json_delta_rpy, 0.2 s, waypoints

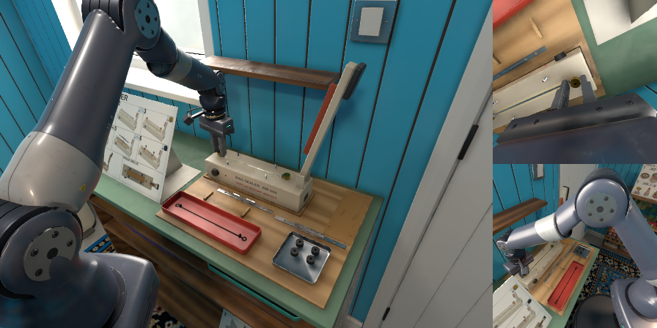R 597 -187 104, 0 0 -100, 68 74 0, 24. Base. Camera -168 -311 600, 81 4 -59, 1 -100 -6

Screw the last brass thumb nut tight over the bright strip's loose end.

{"arm": {"position": {"x": 0.0, "y": -0.2, "z": -0.4}, "rotation": {"roll": 0.0, "pitch": 0.1, "yaw": -4.5}, "grip": 0.15}, "base": {"forward": 0.2, "left": 0.3, "turn_left": 0.0}}
